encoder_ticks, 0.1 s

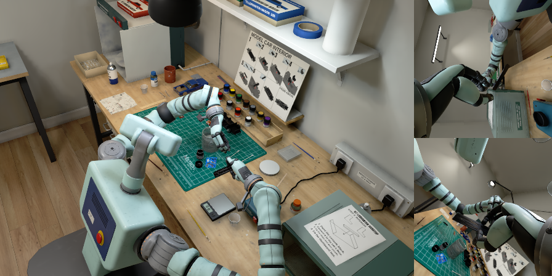R joints 68 81 -15 121 163 -46 -38, 462 -103 1040, 12 75 -65, -5 65 75, 8, tips 14 24 91, 15 53 92, 5 37 56. L joints 109 46 -35 96 147 -79 -42, 483 -52 1086, 27 -63 -73, 71 64 -30, 16, tips 13 -25 105, 21 -53 105, 5 -53 105. Torso joints 74. Base. Camera -71 -731 1889, 43 62 -66, 84 -54 3
2822,2971,1875,3424,3897,1520,1620,8,14,24,91,15,53,92,5,37,56,3288,2575,1655,3136,3724,1152,1575,16,13,-25,105,21,-53,105,5,-53,105,74,0,0,2048

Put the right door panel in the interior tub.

2822,2971,1875,3424,3897,1520,1620,5,14,26,90,16,50,91,5,37,56,3261,2580,1657,3185,3725,1222,1641,15,13,-26,105,21,-54,105,5,-53,105,74,0,0,2048
